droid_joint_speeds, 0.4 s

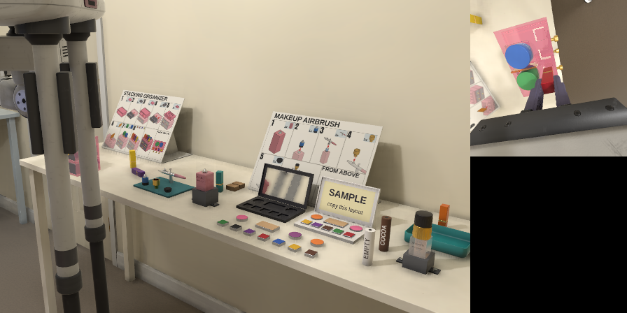R joints -64 96 84 108 82 94 -91, 711 77 1011, 0 -1 -100, -73 69 -1, 20. Torso joints 684. Base. Camera -1147 -452 1364, 96 -8 -27, -8 -100 1

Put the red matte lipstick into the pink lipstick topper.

[-0.01, -0.05, 0.08, 0.03, 0.08, -0.06, -0.01, 1.00, 0.000, 0.000, 0.000, 0.000]
